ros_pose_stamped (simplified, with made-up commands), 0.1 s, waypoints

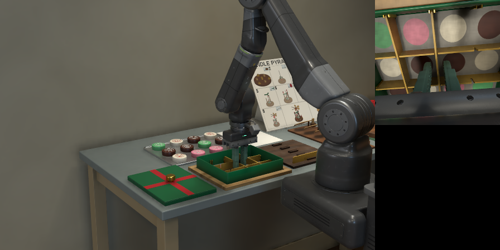R 461 86 25, 0 0 -100, -12 99 0, 20. Base. Camera -1036 982 685, 87 -41 -29, -43 -90 -1
pose: {position: {x: 0.4613, y: 0.0862, z: 0.0245}, orientation: {x: 0.061, y: -0.998, z: 0.002, w: 0.002}}
gripper: {position: 0.0196}
base: {forward: 0.0000, left: 0.0000, turn_left: 0.000}

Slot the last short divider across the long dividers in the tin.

pose: {position: {x: 0.4614, y: 0.0865, z: 0.0327}, orientation: {x: 0.065, y: -0.998, z: 0.001, w: -0.001}}
base: {forward: -0.0006, left: -0.0003, turn_left: 0.000}
